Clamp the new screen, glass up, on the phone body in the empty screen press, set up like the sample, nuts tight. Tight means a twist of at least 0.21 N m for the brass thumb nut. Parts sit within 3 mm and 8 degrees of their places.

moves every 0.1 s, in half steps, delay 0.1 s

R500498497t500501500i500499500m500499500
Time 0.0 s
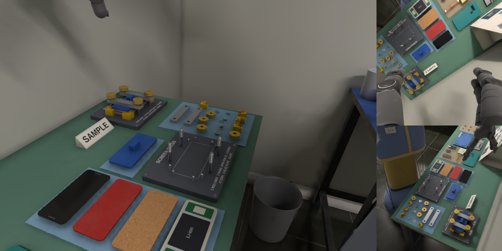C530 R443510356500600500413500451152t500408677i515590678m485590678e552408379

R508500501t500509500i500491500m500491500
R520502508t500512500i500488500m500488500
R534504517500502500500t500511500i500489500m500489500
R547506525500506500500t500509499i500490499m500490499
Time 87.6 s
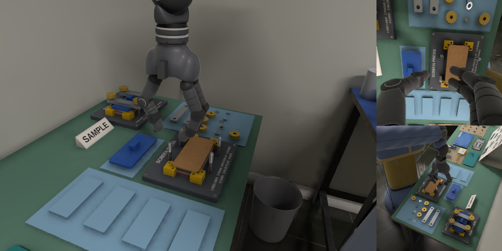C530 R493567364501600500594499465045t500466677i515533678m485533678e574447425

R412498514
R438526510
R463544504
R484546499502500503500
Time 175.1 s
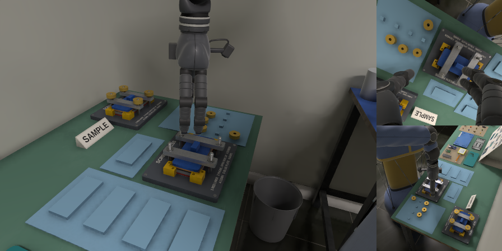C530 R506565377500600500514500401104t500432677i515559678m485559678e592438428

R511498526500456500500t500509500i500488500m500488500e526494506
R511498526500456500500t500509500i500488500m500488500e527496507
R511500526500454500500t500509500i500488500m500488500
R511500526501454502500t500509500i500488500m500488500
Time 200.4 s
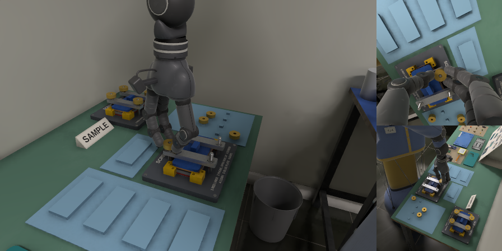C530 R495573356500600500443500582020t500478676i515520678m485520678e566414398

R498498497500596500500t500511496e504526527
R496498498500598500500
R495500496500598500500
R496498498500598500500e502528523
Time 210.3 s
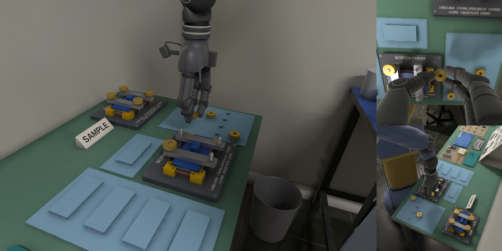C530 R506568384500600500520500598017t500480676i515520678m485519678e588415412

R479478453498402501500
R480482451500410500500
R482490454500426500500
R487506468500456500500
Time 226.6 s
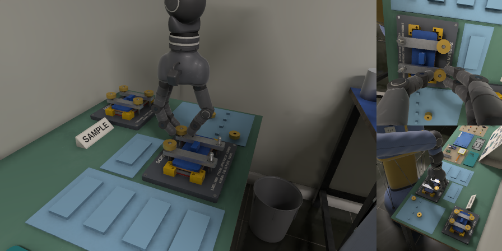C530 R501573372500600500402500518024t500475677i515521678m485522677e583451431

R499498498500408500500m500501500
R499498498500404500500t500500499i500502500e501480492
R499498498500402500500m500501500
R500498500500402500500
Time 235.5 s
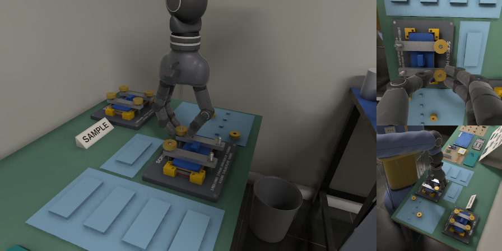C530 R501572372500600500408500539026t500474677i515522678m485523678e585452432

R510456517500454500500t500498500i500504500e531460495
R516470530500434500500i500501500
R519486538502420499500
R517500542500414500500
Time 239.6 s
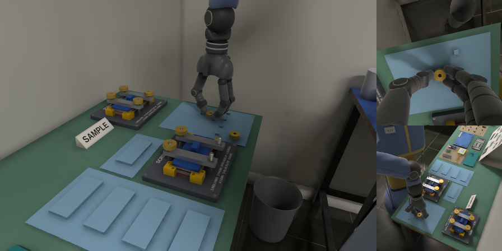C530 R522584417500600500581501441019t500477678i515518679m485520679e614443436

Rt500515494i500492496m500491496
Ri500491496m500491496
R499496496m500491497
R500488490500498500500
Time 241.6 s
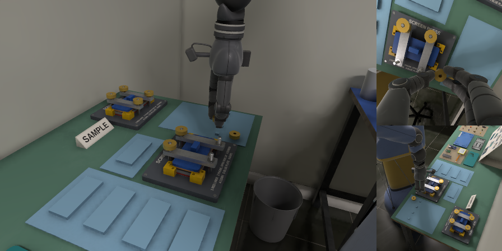C530 R523566374500600501487499599017t500479677i515518678m485519678e599413415

R501496443500436500500
R500508458500464500500
R500514476
R500512490498498501500
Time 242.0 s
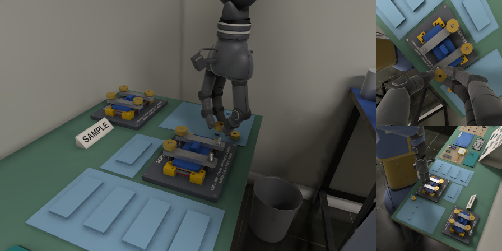C530 R523567364500600501450500586017t500479677i515518678m485519678e593413412

hold
hold
hold
R498498497
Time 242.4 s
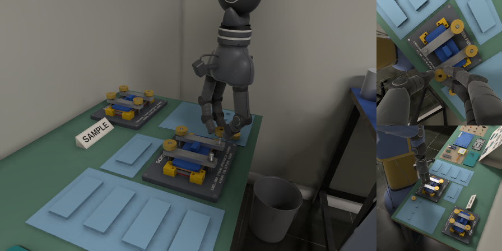C530 R523568364499600500450500586017t500479677i515518678m485519678e593414413

R498502497
R499504498
R499506498
R499508498
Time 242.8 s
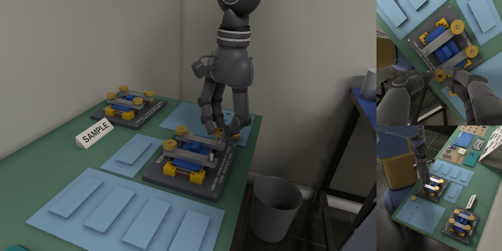C530 R523569364499600500450500586017t500479677i515518678m485519678e592414413

R500508497
R500508497
R499508498
R499508498e492504499
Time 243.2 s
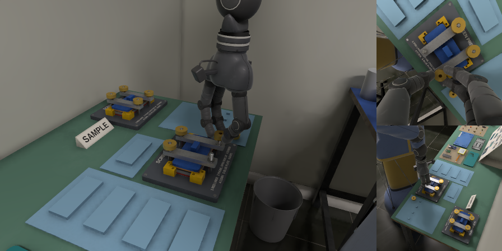C530 R523571364499600500450500586017t500479677i515518678m485519678e591416414

R500508497e492504499
R500506497e494506502
Re499508506
R500498497
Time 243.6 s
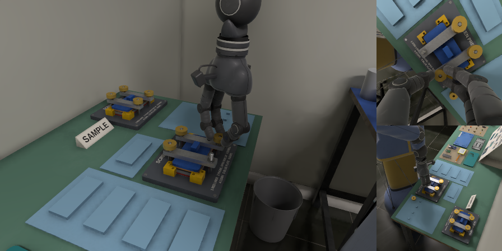C530 R523572364499600500450500586017t500479677i515518678m485519678e590416414

hold
hold
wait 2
Rt500512496i500490497m500491497
R499500498500510500500
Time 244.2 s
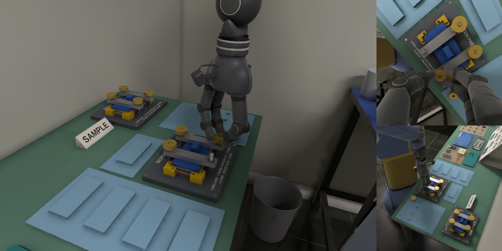C530 R523572364499600500450500586017t500479677i515518678m485519678e590416414

R499500498500536497500
R498500497500562497500e499512508
R498502497500584500500e501514509
R498500497500596500500
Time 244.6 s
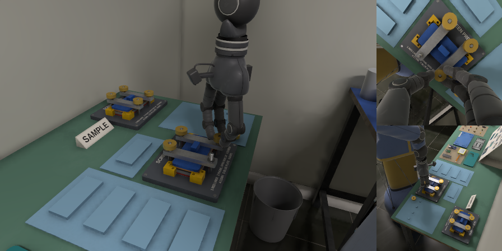C530 R523572364500600500480500598017t500479677i515518678m485518678e590418415

R498500497500598500500e503518515
R498502497500598500500
R499500498500600500500e505516514
R497500500500600500500
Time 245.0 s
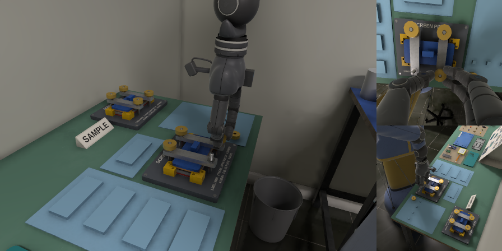C530 R522572364500600500541500591016t500479677i515518678m485518678e590420417

R497502500500600500500e502516513
R499500498500600500500
R499500498500600500500e504518512
R497502500499598498500
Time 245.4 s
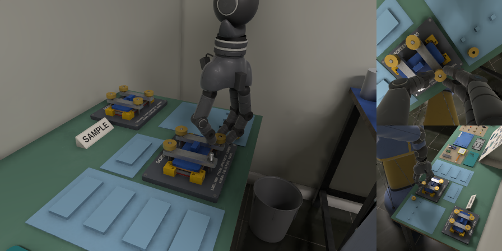C530 R522572364500600500595500530017t500479677i515518678m485518678e591423419

R499500498499598498500e504516512
R499500498500600500500
R499502498502600499500e504516512
R500500500500598500500
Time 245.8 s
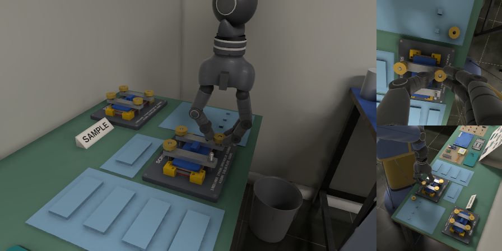C530 R522573364500600500591500459016t500479677i515518678m485518678e591426421

R500500500500598500500e505516511
R502502499500600500500
R500502497502600499500e501518512
R500500497502598499500e503516510
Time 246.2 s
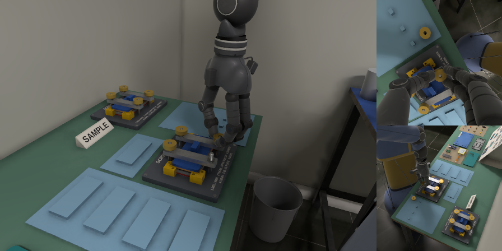C530 R522573365500600500540500409016t500479677i515518678m485518678e592429424

R500500497500598500500e504514509
R500502497500600500500
R500500497500600500500e505516511
R500500497500598500500
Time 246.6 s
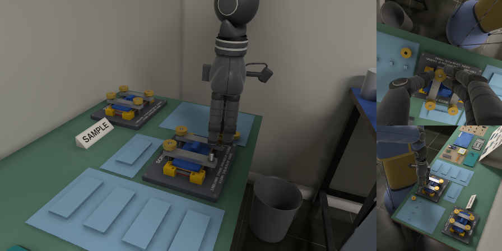C530 R523573365500600500478500403016t500479677i515518678m485518678e593431425

R500502497500598500500e504516509
R500502497500596500500
R499500496500596500500e502514506
R499500496500596500500
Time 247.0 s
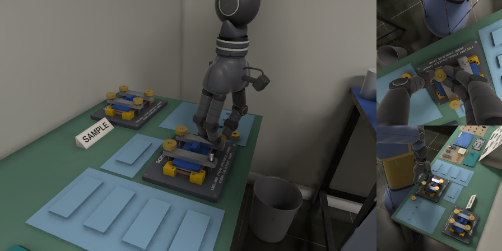C530 R523573364500600500414500449016t500479677i515518678m485518678e594433427

R499500496500594500500e503514508
R499500496499588498500
R499502496500578497500
R499502496502556499500e499510506
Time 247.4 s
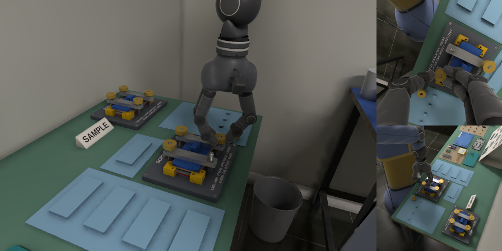C530 R523573364500600500400500506016t500479677i515518678m485518678e594435428

R499500496500526500500
hold
R499500498500500500500
hold
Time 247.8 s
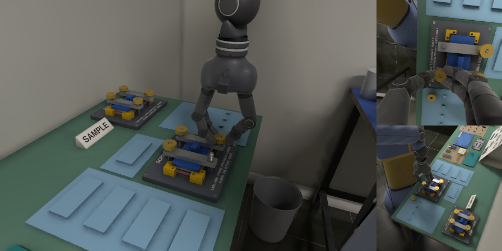C530 R523573364500600500405500532016t500479677i515518678m485518678e594436428

Rt500506498i500495498m500496499
R500500497500494500500t500501500i500499500m500500501
R500498497500490500500t500499500i500502500m500502500
R499498498500488500500t500497500i500503500m500503500
R499500498500474500500t500496500i500503500m500504500
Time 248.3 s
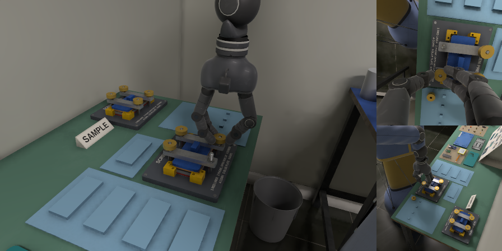C530 R523573364500600500404500529019t500478677i515519678m485520678e594436428

R499500498500452500500t500496500i500505500m500505500e502496499
R499498498501430502500m500505500
R499496498501414502500m500502500e502490496
R499498498500406500500t500500499i500501500
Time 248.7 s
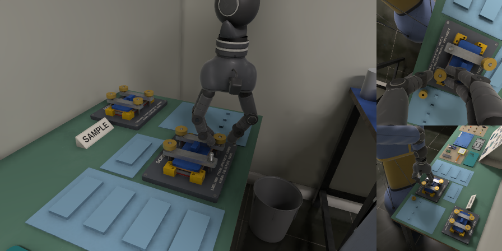C530 R523573364500600500400500496028t500474677i515524678m485524678e593435427

R497498500500402500500e502490496
R498498501500402500500
R499498498500402500500e501490494
R498498497500404500500
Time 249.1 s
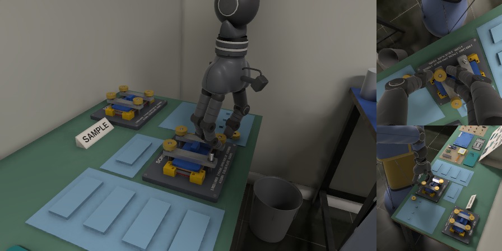C530 R523573365500600500433500426029t500474676i515525678m485525678e593432426

R496498498501404502500e501490494
R499498498501402502500
R499498498500402500500e501488494
R498498497500402500500
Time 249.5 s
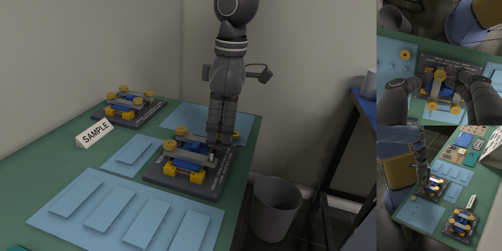C530 R523573365500600500499500400029t500474676i515525678m485525678e593429424

R498498497500404500500
R498498497500402500500e498492494
R498498497501402502500
R497498495501402502500e499488491
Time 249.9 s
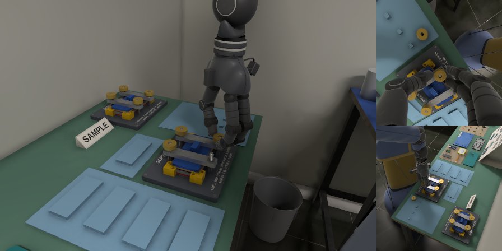C530 R522573365500600500566500425029t500474676i515525678m485525678e592427422

R499498496500404500500
R499498496500404500500e497490492
R499498496500404500500
R499498496500402500500e498490494
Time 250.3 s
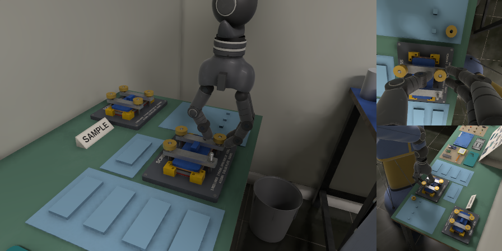C530 R522573364500600500599500487029t500474676i515525678m485525678e590424420

R499498496500402500500
R500498497500402500500e501490494
R502498496500404500500
R501498494498404501500e503488493
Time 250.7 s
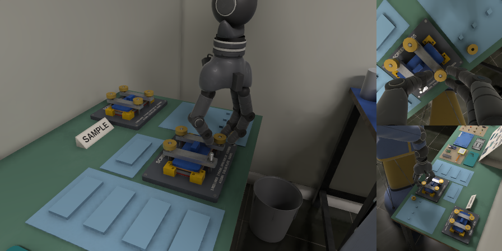C530 R522573364500600500588500548029t500474676i515525678m485525678e590422418

R499498496498402501500
R500498497501402502500
R502498499501402502500e503490493
R502498499500404500500
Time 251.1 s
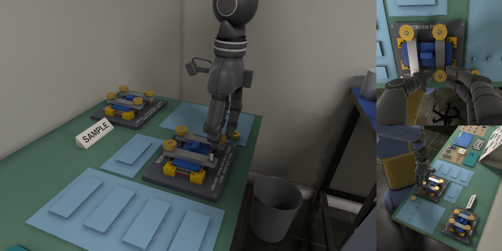C530 R522573363500600500525500597029t500474676i515525678m485525678e589419416

R500496497500404500500e501490492
R500498497500402500500
R502498499500410500500e501492494
R502498499500422500500
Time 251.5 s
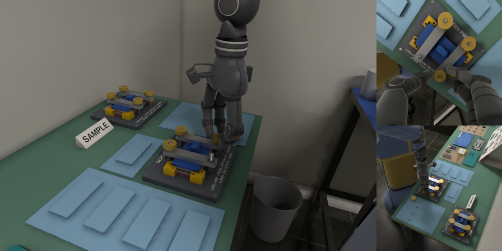C530 R523573364500600500456500590029t500474676i515525678m485525678e589417414

R500498497500450500500
R500498497500478500500
hold
hold
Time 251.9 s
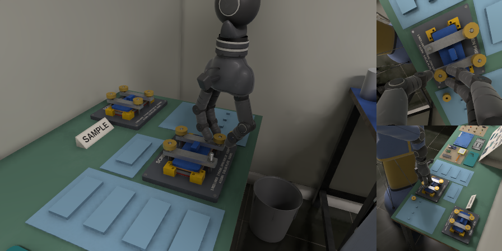C530 R523573364500600500430500572029t500474676i515525678m485525678e589416413

Rt500501500i500498500m500498500
Rt500504500i500495500m500495500
Ri500495500m500495500
Rt500504500i500495500m500495500
Rt500499500i500499500m500494500
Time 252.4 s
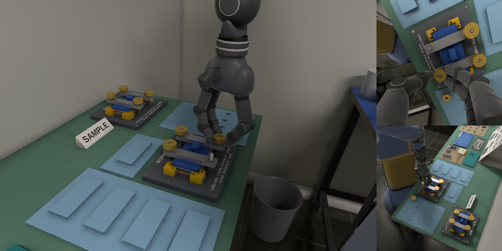C530 R523573364500600500431500572022t500477677i515521679m485521679e589416413

Rt500503499i500497499m500497499
Rt500508497i500494497m500494497
Rt500512496i500492497m500493497
R499498496500502500500t500508497i500494498m500495498
R498498497500522500500m500494498e501502502
R498498497500550500500i500494498
R498498497500574500500t500508498
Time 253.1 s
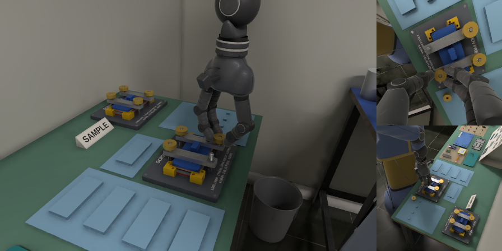C530 R523573364500600500439500579020t500478676i515520678m485520678e589416414

R498498497500590500500t500509497i500493498m500493498e503514510
R498498497502596499500t500510496i500492497m500492497
R496498498502598499500t500511496m500491497e501514512
R496498498500600500500
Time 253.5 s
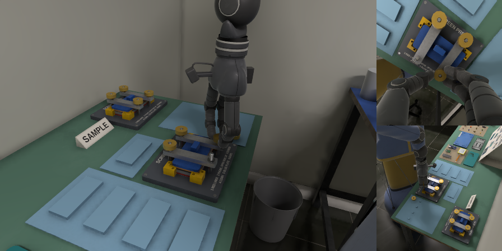C530 R523573363500600500501500600019t500478676i515520678m485520678e589419415

R497498500500600500500e506514513
R497498500500598500500
R497498500500598500500e505512511
R497498500500598500500
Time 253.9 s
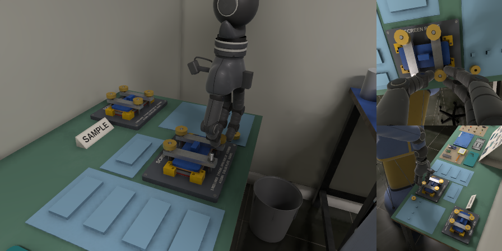C530 R522573364500600500567500574019t500478676i515519677m485520678e590421418

R497498500502600499500
R497498500502600499500e504514512
R497498500500598500500
R500498500500598500500e508514511
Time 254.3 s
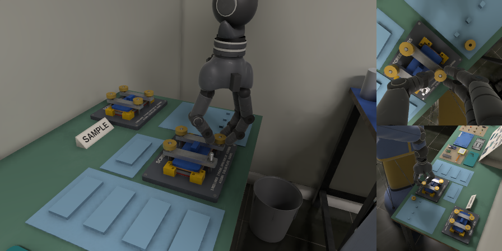C530 R522573364500600500600500509019t500478676i515520677m485520678e591425420

R500498500500598500500
R500498500502600499500e505512511
R500498500502600499500
R500498500500598500500e508512511
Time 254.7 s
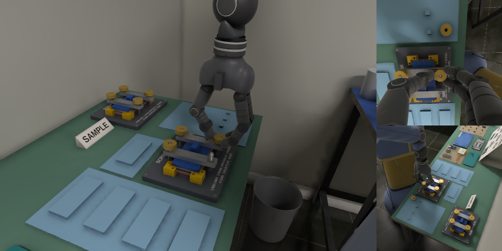C530 R522573364500600500585500448019t500478676i515520677m485520678e591426422

R502498499500598500500
R502498499499598498500e505514511
R502498499499598498500
R500498497502600499500e505514511
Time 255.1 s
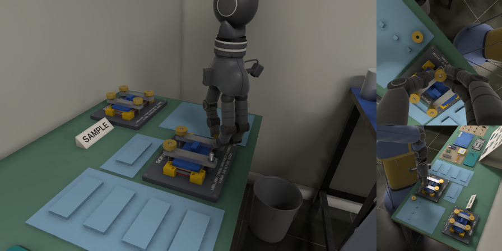C530 R522573365500600500520500402019t500479676i515520677m485520678e593430424

R502498496502600499500
R502498496500598500500e506512508
R500498497500598500500
R502498496500598500500
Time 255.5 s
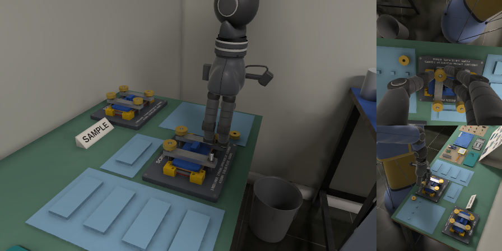C530 R523573365500600500450500414019t500478676i515520677m485520678e593432426

R499498496500596500500e504514509
R499498496499594498500
R499498496499594498500e506512508
R499498496500594500500
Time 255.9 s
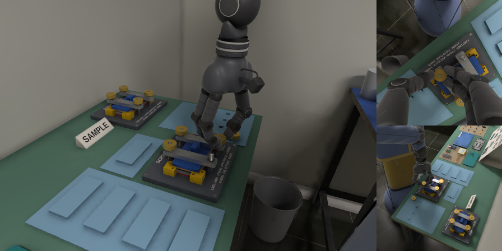C530 R523573364500600500406500467019t500478676i515519677m485520678e594434427

R499498496502588499500e502512506
R499498496502578499500
R499498496500552500500
R498498497500522500500
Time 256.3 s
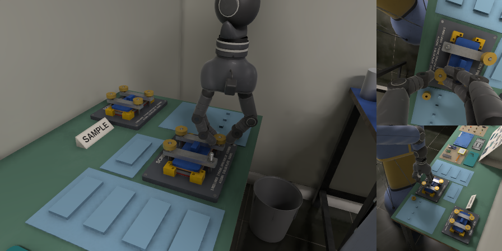C530 R523573364500600501402500522019t500478676i515519677m485520678e593436428

hold
R498498497500500500500
Rt500509497i500494499m500492498
R499498498500498500500t500504499i500497500m500496499
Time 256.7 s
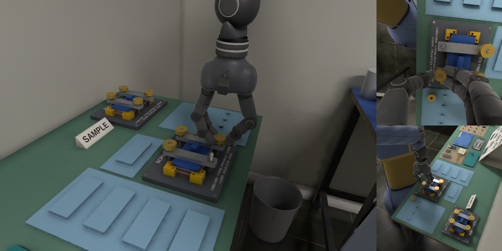C530 R523573364500600500405500532019t500478676i515519677m485520678e593437428

R499498498500494500500t500499500i500501500m500501500
R499498498500490500500t500498500i500502500m500502500
R500498497500488500500t500498500i500503500m500503500e502496499
R500498497500472500500
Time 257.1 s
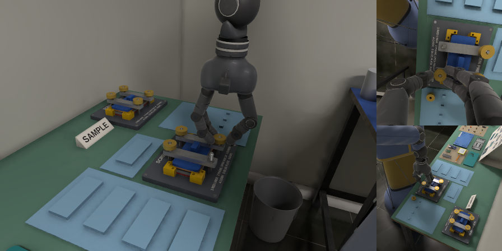C530 R523573364500600500404500527023t500476676i515521678m485521678e593436428

R499498498500448500500
R499498498500426500500e503494498
R499498498501412502500
R499498498501404502500m500502500e502490496
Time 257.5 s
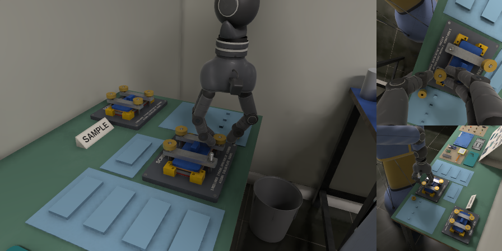C530 R523573364500600500401500485025t500475676i515523678m485523678e593434427

R500498500500402500500t500499500i500501500
R497498500500402500500i500502500e502490496
R497498500500404500500
R497496500500402500500t500499500e500490493
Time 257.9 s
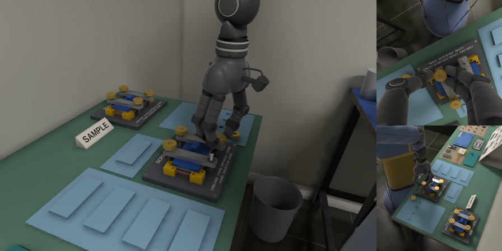C530 R523573365500600500436500423027t500475676i515524678m485524678e593432426

R498498497500402500500
R498498497501404502500e500492493
R498500497501404502500
R498498497500402500500e497490492
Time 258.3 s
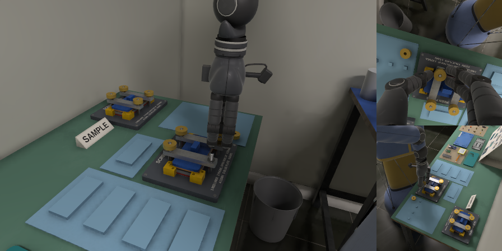C530 R522573365500600500502500400028t500474676i515525678m485525678e592430424

R498498497500402500500
R498496497500402500500e500488493
R498498497500404500500
R498498497501404502500e500490493
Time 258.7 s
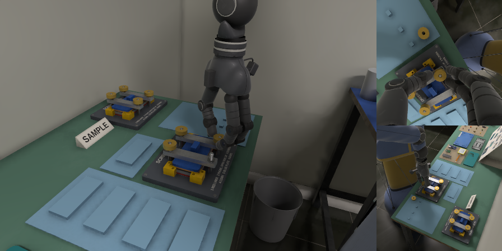C530 R522573365500600500568500427028t500474676i515525678m485525678e591427422

R499498496501402502500
R499498496500402500500e498490494
R499498496500402500500
R499498496500404500500e500488493
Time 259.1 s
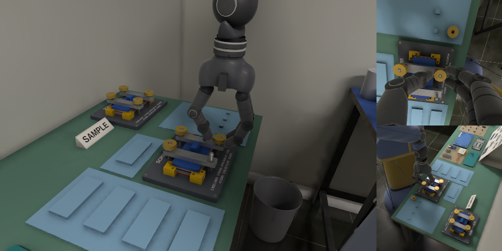C530 R522573364500600500598500481028t500474676i515525678m485525678e591425420

R499498496500404500500
R500498497500402500500e500490493
R502498496500402500500
R501498494500404500500e501490494
